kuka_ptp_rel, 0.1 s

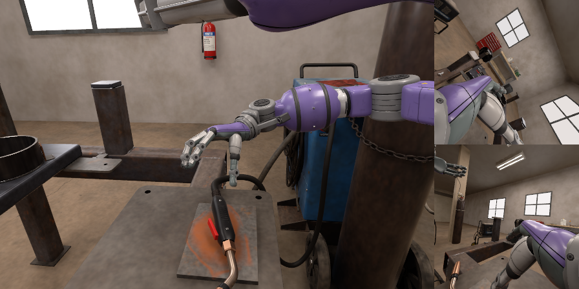R joints 107 77 -77 79 -11 49 118, 590 -330 159, 18 71 -68, 77 32 55, 92, tips 14 -7 124, 21 100 126, 4 100 126, -12 100 121. L joints 113 20 -39 129 31 -82 142, 526 -62 462, 34 -94 4, -93 -33 15, 96, tips 15 12 123, 21 -106 124, 4 -106 125, -13 -107 122. Torso joints 210. Camera 519 119 410, 12 -91 -39, -99 -12 -2

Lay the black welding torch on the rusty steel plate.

END
